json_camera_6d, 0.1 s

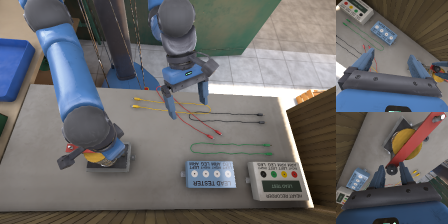R -167 110 497, -10 38 92, -75 -64 18, 41. L 58 -16 458, 19 80 57, -88 39 -26, 94. Camera 780, 10 -37 -92
{"right": {"position": [-0.167, 0.110, 0.497], "rotation": [-0.656, 0.671, -0.346, -0.748, -0.638, 0.182], "gripper": 0.041}, "left": {"position": [0.058, -0.016, 0.458], "rotation": [0.433, 0.454, -0.779, -0.882, 0.393, -0.261], "gripper": 0.094}}

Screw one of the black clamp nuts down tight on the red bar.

{"right": {"position": [-0.166, 0.110, 0.497], "rotation": [-0.262, 0.883, -0.389, -0.960, -0.279, 0.014], "gripper": 0.001}, "left": {"position": [0.058, -0.016, 0.458], "rotation": [0.433, 0.454, -0.779, -0.882, 0.393, -0.261], "gripper": 0.094}}
